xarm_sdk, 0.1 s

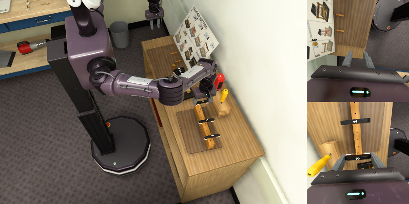R 551 -261 169, 1 0 -100, -100 7 -1, 75. L 447 333 261, 0 0 -100, -100 -6 0, 33. Base. Camera 149 -869 1229, 11 54 -83, 96 -26 -4
right.set_servo_cartesian([551.5, -261.3, 169.1, -179.5, 0.1, -94.1])
right.set_gripper_position(582)
left.set_servo_cartesian([447.5, 333.5, 260.6, 179.9, 0.1, -86.4])
left.set_gripper_position(257)
base.move(0.0, 0.0, 0.0)

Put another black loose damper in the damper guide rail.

right.set_servo_cartesian([550.4, -260.9, 216.6, -179.7, 0.1, -94.1])
right.set_gripper_position(506)
left.set_servo_cartesian([447.4, 333.6, 260.6, 179.9, 0.0, -86.4])
base.move(-0.1, 0.1, 0.0)
